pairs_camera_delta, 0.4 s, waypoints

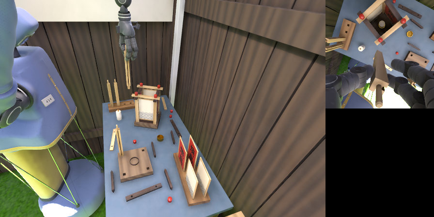R -193 -292 896, -5 79 61, 62 50 -60, 22, tips 0 -21 177, 15 29 178, -15 16 178. Base. Camera 1626, 5 -80 -60

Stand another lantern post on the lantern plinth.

position x=+38 y=+72 z=-60 rotation rx=-0.3 ry=+0.5 rz=+0.1 grip=-16 thumb thumb_x=+0 thumb_y=+7 thumb_z=-1 index index_x=+0 index_y=+0 index_z=+0 middle middle_x=+0 middle_y=-8 middle_z=-2 | base forward=+0 left=+0 turn_left=+0.0
